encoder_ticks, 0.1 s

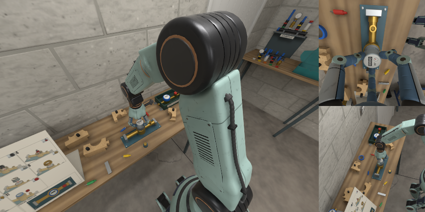R joints -4 14 114 -1 43 -147, 419 33 107, 1 0 -100, -89 46 -1, 36, tips 0 -26 146, 24 14 146, -21 12 146. Torso joints 266. Base. Camera 39 164 655, 56 -40 -73, -58 -81 0
1997,2210,3340,2036,2540,372,36,0,-26,146,24,14,146,-21,12,146,266,0,0,2048

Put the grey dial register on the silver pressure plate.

1995,2213,3337,2030,2545,378,21,0,-14,141,8,4,139,-6,4,139,266,0,0,2048
